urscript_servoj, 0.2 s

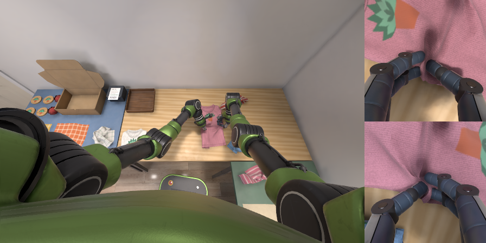R joints -1 36 34 -7 -106 -30, 572 -201 33, -2 21 -98, 90 44 7, 0, tips 0 -4 145, 12 7 148, -12 10 145. L joints -23 26 50 38 -88 35, 546 -82 35, 23 -29 -93, -90 -44 -8, 1, tips 0 8 145, 12 -8 148, -12 -11 145. Torso joints 754. Base. Head 9 63. Camera 99 8 940, 45 7 -89, 15 -99 0
servoj([-0.0089, 0.6224, 0.5915, -0.1227, -1.8524, -0.5159]) # right
rq_move(255) # right
set_thumb([0.000, -0.004, 0.145]) # right
set_index([0.012, 0.007, 0.148]) # right
set_middle([-0.012, 0.010, 0.145]) # right
servoj([-0.4096, 0.4463, 0.8661, 0.6705, -1.5335, 0.6083]) # left
rq_move(253) # left
set_thumb([0.000, 0.008, 0.145]) # left
set_index([0.012, -0.008, 0.148]) # left
set_middle([-0.012, -0.011, 0.145]) # left
set_torso([0.754])
set_base([0.000, 0.000, 0.0000])
set_head([0.1516, 1.0990])

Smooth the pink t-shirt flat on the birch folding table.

servoj([-0.0089, 0.5933, 0.6705, -0.1246, -1.9028, -0.5219]) # right
set_thumb([0.000, 0.024, 0.126]) # right
set_index([0.012, -0.020, 0.132]) # right
set_middle([-0.012, -0.009, 0.136]) # right
servoj([-0.4098, 0.4329, 0.9117, 0.6705, -1.5593, 0.6277]) # left
rq_move(255) # left
set_thumb([0.000, -0.021, 0.126]) # left
set_index([0.012, 0.018, 0.133]) # left
set_middle([-0.012, 0.010, 0.135]) # left
set_torso([0.780])
set_base([0.000, 0.000, -0.0001])
